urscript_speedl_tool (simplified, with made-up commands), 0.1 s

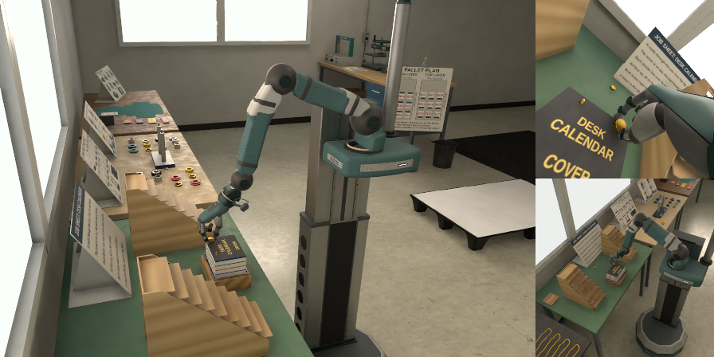R -179 790 1346, 0 100 0, -97 0 -25, 2, tips 4 34 124, 27 57 125, 7 45 70. Base. Camera 1750, 1 38 92, 100 -2 0

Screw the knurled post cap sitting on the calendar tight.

speedl(in_tool([0.000, 0.000, 0.000, 0.00, 0.00, 0.00]), a=5)
rq_move(255)
set_thumb([0.023, 0.002, -0.007])
set_index([0.000, 0.000, 0.000])
set_middle([0.000, 0.000, 0.000])
set_base([0.000, 0.000, 0.00])
